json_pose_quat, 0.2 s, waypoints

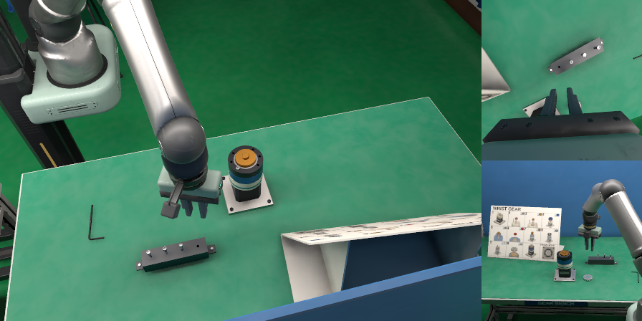R 287 -531 117, 0 0 -100, -92 39 0, 20. Camera 291 -962 827, 13 60 -79, 97 -23 -2
{"arm": {"position": [0.287, -0.531, 0.117], "rotation": [0.001, -0.553, 0.833, 0.001], "gripper": 0.020}}

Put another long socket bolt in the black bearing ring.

{"arm": {"position": [0.246, -0.560, 0.090], "rotation": [0.001, -0.705, 0.710, 0.001]}}
